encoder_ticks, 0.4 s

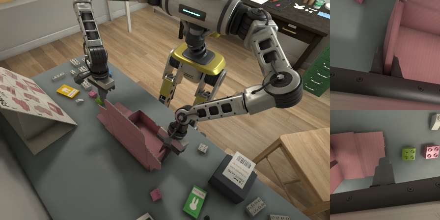R joints 102 37 -125 100 86 -58 64, 470 -188 84, 14 -2 -99, -1 -100 1, 0. L joints 88 38 -125 100 42 -45 84, 514 172 22, 51 -7 -86, -13 -99 0, 9. Torso joints 414. Base. Camera 764 325 699, -52 -33 -79, -58 81 5
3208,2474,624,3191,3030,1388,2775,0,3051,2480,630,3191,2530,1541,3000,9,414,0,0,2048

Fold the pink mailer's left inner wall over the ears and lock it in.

3168,2516,639,3206,2954,1395,2866,0,3032,2479,631,3186,2490,1543,3025,7,413,0,0,2048
